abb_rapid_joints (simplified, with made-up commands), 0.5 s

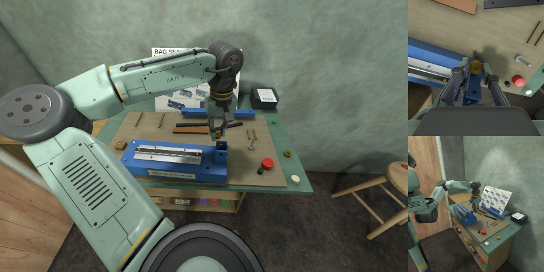R joints -54 110 76 117 -114 -93 -77, 623 -65 126, 0 0 -100, 19 -98 0, 25. Torso joints 609. Base. Camera 236 -3 519, 69 -2 -73, -4 -100 0
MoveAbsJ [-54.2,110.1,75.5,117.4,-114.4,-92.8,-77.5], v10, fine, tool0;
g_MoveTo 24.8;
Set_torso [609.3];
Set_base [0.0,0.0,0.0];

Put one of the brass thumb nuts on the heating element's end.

MoveAbsJ [-69.6,110.5,74.0,120.0,-115.7,-93.0,-106.7], v200, fine, tool0;
g_MoveTo 20.2;
Set_base [-0.2,0.1,0.0];
